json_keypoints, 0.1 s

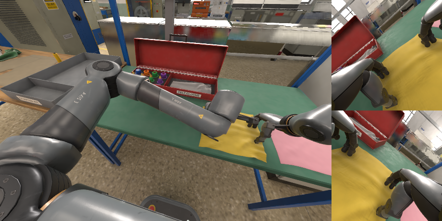R 474 -283 18, 0 1 -100, 100 -3 0, 62, tips 17 8 124, 27 86 125, 6 86 124, -13 40 67. L 485 -104 18, 0 0 -100, -100 1 0, 62, tips 17 -7 124, 27 -86 125, 6 -85 125, -13 -40 67. Base. Head 14 46. Camera 128 20 417, 68 17 -72, 25 -97 0
{"right": {"points": [473.9, -284.4, 137.5, 433.0, -281.5, 17.5, 514.9, -283.9, 17.6], "thumb": [16.9, 7.5, 123.6], "index": [27.1, 86.0, 124.6], "middle": [5.6, 85.9, 124.3], "ring": [-13.1, 40.4, 66.6]}, "left": {"points": [485.3, -103.0, 138.3, 444.0, -103.0, 18.4, 526.0, -104.1, 18.2], "thumb": [17.0, -7.1, 124.0], "index": [27.1, -85.9, 125.2], "middle": [5.6, -85.4, 124.9], "ring": [-13.1, -40.2, 67.0]}, "base": [0.0, 0.0, 0.000], "head": [0.249, 0.798]}

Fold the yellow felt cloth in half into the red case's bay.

{"right": {"points": [474.2, -284.4, 134.0, 433.3, -281.4, 14.0, 515.3, -283.8, 14.0], "thumb": [17.0, 7.4, 123.6], "index": [26.6, 86.2, 124.5], "middle": [5.6, 86.1, 124.4], "ring": [-13.2, 40.4, 66.7]}, "left": {"points": [485.3, -103.1, 134.7, 444.0, -103.1, 14.8, 526.2, -104.2, 14.7], "thumb": [17.1, -7.2, 124.0], "index": [26.9, -86.1, 125.2], "middle": [5.6, -85.6, 125.0], "ring": [-13.2, -40.4, 66.5]}}
